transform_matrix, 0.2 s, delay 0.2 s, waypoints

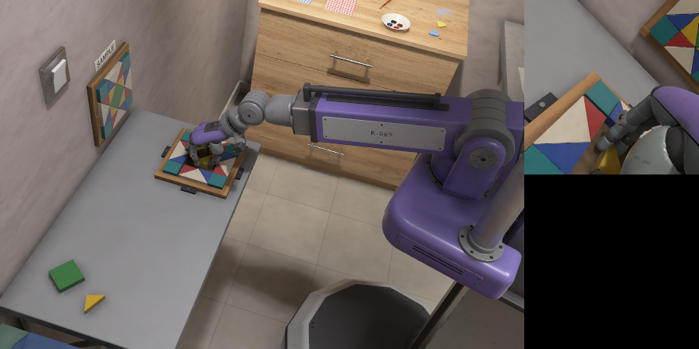R 621 172 30, 0 -1 -100, 92 39 0, 21, tips 14 29 122, 24 62 122, 6 68 123, -8 29 65, -17 31 56. Base. Camera 68 1003 1071, 29 -62 -73, -84 -53 12
matrix: -0.388 0.922 0.004 0.621 0.921 0.388 -0.014 0.172 -0.014 -0.001 -1.000 0.030; gripper: 0.021; thumb: 0.014 0.029 0.122; index: 0.024 0.062 0.122; middle: 0.006 0.068 0.123; ring: -0.008 0.029 0.065; little: -0.017 0.031 0.056
base: 0.000 0.000 0.000

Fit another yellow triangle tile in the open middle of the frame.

matrix: -0.388 0.922 0.003 0.621 0.922 0.388 -0.014 0.172 -0.014 -0.002 -1.000 0.026; gripper: 0.022; thumb: 0.014 0.028 0.122; index: 0.024 0.063 0.122; little: -0.016 0.031 0.057
